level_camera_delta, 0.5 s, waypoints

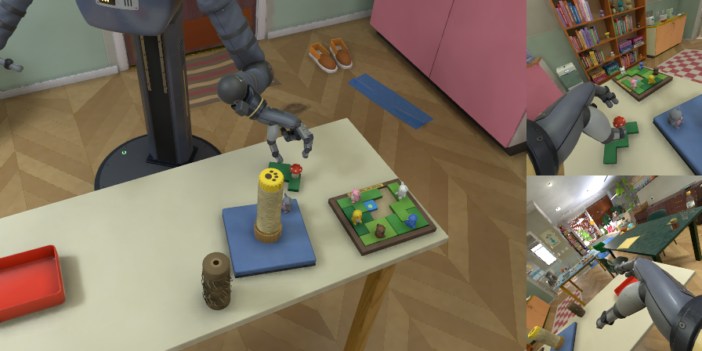R -536 691 909, 82 30 -49, -49 -9 -87, 96, tips 15 -12 123, 21 106 124, 4 106 125, -13 107 122, -28 104 102. L 106 932 954, 27 88 -40, -96 24 -12, 48, tips 15 -15 124, 24 -78 125, 6 -78 125, -10 -41 66, -22 -39 59. Base. Camera 1022, 3 73 69, 100 -4 0

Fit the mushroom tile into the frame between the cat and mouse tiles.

R500500500 L506524499500501499501t500500500i500500500m500500500r500500500l500500499 B500500500
